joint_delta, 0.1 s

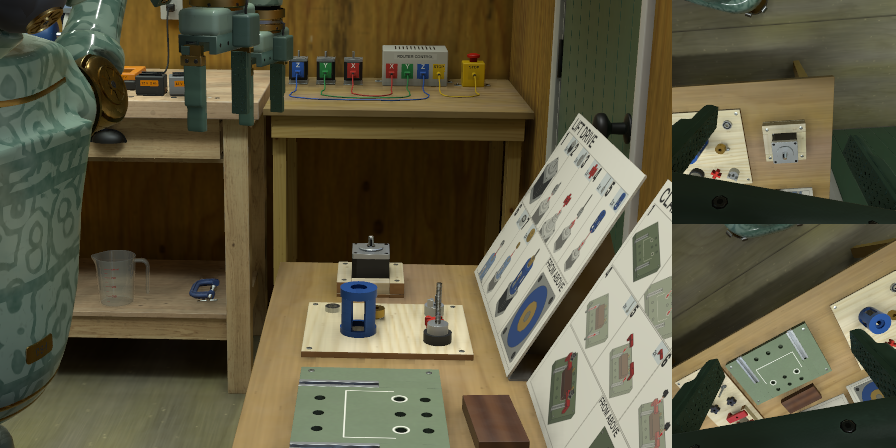R joints 141 9 -92 87 -91 118 -140, 411 16 338, 0 0 -100, 0 100 0, 110. L joints 35 136 -10 128 163 -94 48, 311 386 273, 0 0 -100, 0 100 0, 110. Torso joints 245. Base. Camera 948 -1155 565, -31 91 -27, 95 32 1

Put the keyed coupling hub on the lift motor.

R500500500500500500499500 L388460607454480493557500 B500500500
